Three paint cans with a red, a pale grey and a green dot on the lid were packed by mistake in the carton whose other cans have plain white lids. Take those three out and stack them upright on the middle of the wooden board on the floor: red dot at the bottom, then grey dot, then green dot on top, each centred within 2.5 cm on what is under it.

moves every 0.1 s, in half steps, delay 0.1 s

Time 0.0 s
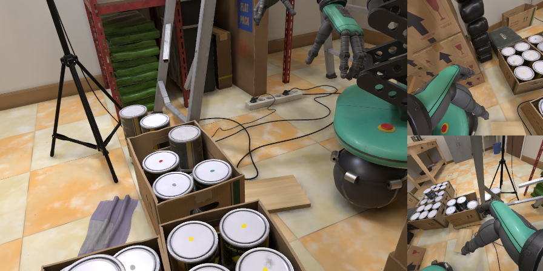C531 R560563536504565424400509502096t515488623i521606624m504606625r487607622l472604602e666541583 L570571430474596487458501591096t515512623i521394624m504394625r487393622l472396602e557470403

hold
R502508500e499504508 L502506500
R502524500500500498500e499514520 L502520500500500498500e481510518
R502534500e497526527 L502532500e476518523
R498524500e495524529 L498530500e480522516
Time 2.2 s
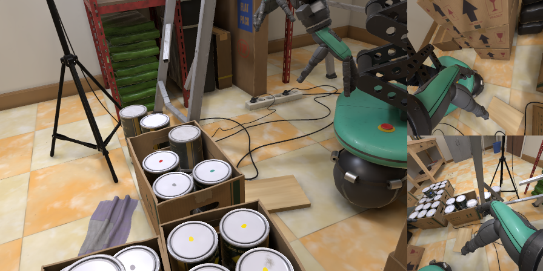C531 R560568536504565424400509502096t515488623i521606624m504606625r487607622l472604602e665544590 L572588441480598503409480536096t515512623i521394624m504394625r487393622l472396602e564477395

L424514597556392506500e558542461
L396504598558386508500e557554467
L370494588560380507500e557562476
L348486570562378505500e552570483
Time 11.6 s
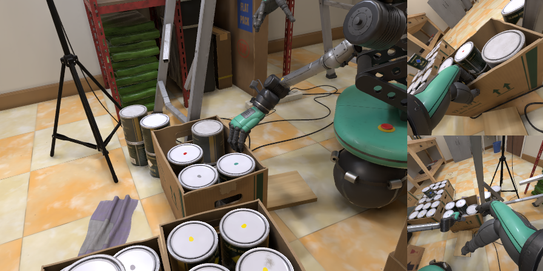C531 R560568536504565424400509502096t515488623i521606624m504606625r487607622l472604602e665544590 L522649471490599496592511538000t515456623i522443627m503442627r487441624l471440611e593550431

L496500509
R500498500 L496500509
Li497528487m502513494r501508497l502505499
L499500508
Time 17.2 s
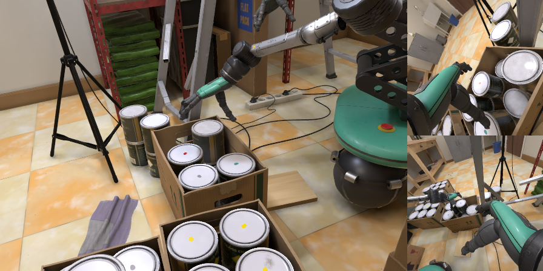C531 R560568536504565424400509502096t515488623i521606624m504606625r487607622l472604602e665544590 L498620463492597476598504482096t515524615i521381615m504377613r487376611l472382592e577534413

L460500483484536503500t499500500i500500501m500501500l500498498
L458502483486534502500t500488506i500506503m500505502
L458522483486530502500t500500499i500500499m500501500
L458542483489526504500t500504498i500497498m500500501
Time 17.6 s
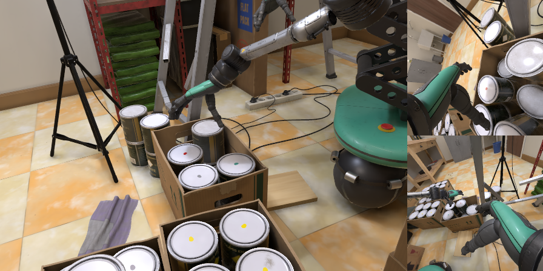C531 R560568536504565424400509502096t515488623i521606624m504606625r487607622l472604602e665544590 L489620459484593468590501457096t515525616i521381615m504378614r488377611l472382591e572531413

L472556489494516503500
L485554495
L496536499
L500514500
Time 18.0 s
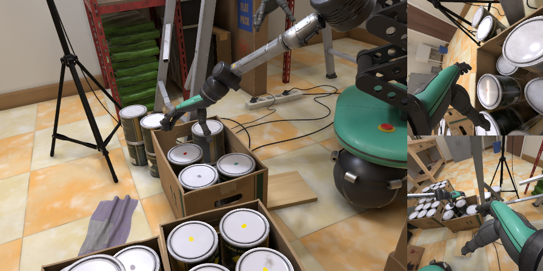C531 R560568536504565424400509502096t515488623i521606624m504606625r487607622l472604602e665544590 L482630457478591466584500446096t515528614i521378614m504378615r488377611l471382591e569534421

hold
L502500500500500500500
hold
L501512504
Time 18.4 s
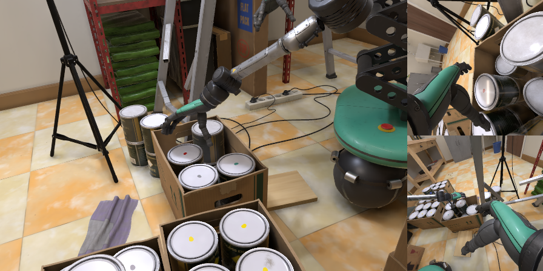C531 R560568536504565424400509502096t515488623i521606624m504606625r487607622l472604602e665544590 L482632457478591466584500446096t515529614i521378614m504378615r488377611l471382591e569535423

L500528510
L500536510
L499536504
L500536502
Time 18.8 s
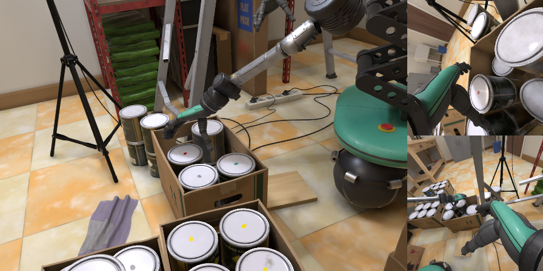C531 R560568536504565424400509502096t515488623i521606624m504606625r487607622l472604602e665544590 L482638458478591466584500446096t515529614i521378614m504378615r488377611l471382591e569538428

L500536502
L500532500
L500530500
L502520500
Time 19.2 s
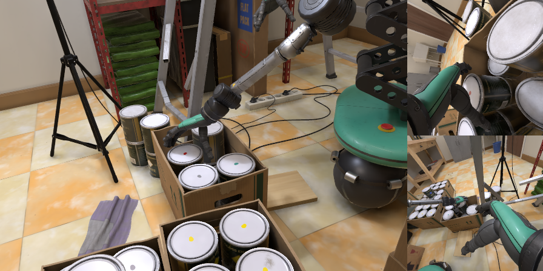C531 R560568536504565424400509502096t515488623i521606624m504606625r487607622l472604602e665544590 L482645458478591466584500446096t515529614i521378614m504378615r488377611l471382591e568540438

hold
hold
hold
L500500500
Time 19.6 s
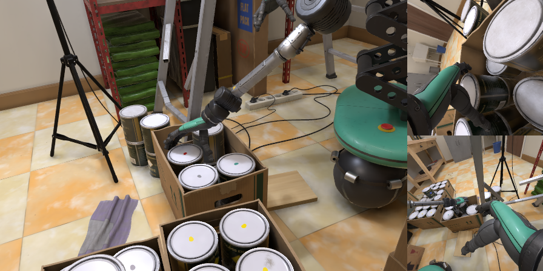C531 R560568536504565424400509502096t515488623i521606624m504606625r487607622l472604602e665544590 L482647458478591466584500446096t515529614i521378614m504378615r488377611l471382591e568541443

hold
L498498498t500499500r500502501l500501501
L496498489t500493503i500503502m500502501
L494498481t500499500i500501500m500500501
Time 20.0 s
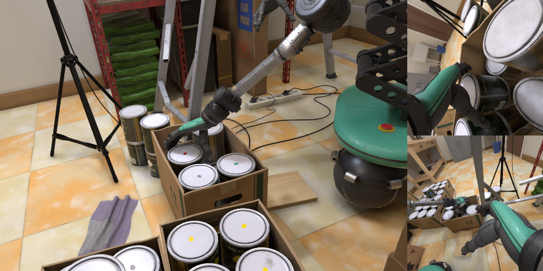C531 R560568536504565424400509502096t515488623i521606624m504606625r487607622l472604602e665544590 L482647458478591466584500446096t515528614i521378614m504378615r488378612l472382592e568541444

L494500479t500493503i500504502m500502501
L493500485t500502499i500500501m500500501
L497500492
L499498496i500499500r499499500
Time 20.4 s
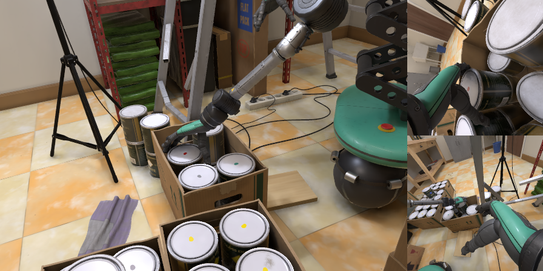C531 R560568536504565424400509502096t515488623i521606624m504606625r487607622l472604602e665544590 L481647454478591466584500445096t515524616i521380615m504379616r489380613l472383592e566540444

hold
Lr498499500
Lr497499499
Lt500497503i500506504m500506504r498504503l500505504
Lt500495503
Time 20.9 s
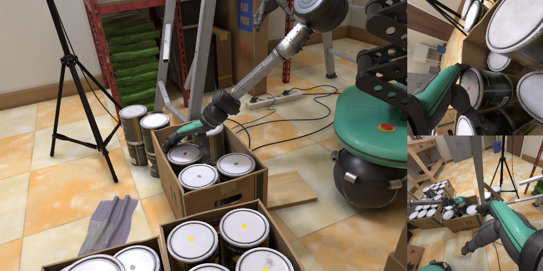C531 R560568536504565424400509502096t515488623i521606624m504606625r487607622l472604602e665544590 L481647454478591466584500445096t515526614i521380615m504379617r489379613l472383593e566540444

Li500502501m500506504r499504503l500505504
Li500499499m500506503r499505503l500506504
Lt500499501i500499499m500506503r499505503l500508505
Lt500498501m500501500r499504503
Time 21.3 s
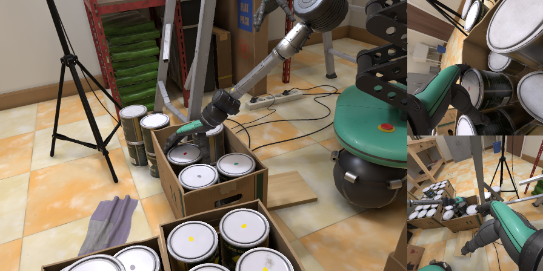C531 R560568536504565424400509502096t515488623i521606624m504606625r487607622l472604602e665544590 L481647454478591466584500445096t515521618i521382617m504386622r488385617l473395602e566540444

Lt500497502r500504503l499505503
Lt500496502r501500500l499505503
Lt500497502r500500499l499505502
Lt500495503r500500499
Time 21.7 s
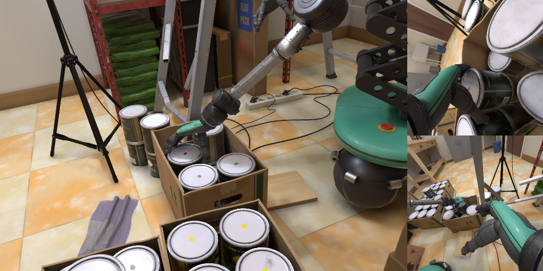C531 R560568536504565424400509502096t515488623i521606624m504606625r487607622l472604602e665544590 L481647454478591466584500445096t515518620i521381616m504386621r487387619l472404606e566540444

Ll500502501
Lt501495502r500499500l500506502
Lt501494502i500503502m500503501l500488494
Lt501478505i499511505m500507502r501503501l500484492
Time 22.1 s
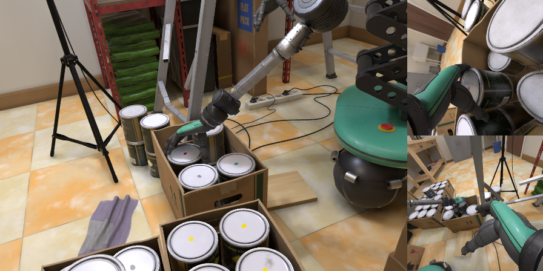C531 R560568536504565424400509502096t515488623i521606624m504606625r487607622l472604602e665544590 L481647454478591466584500446096t515514622i521381616m504385621r487386618l472409608e566540444

Lt501463504i499519507m500513503r501506502
Lt501456502i499522507m500515503r501508502
Li499521506m500515502
Lt500463501m500516502r501508502
hold
Lt499464501m501516502
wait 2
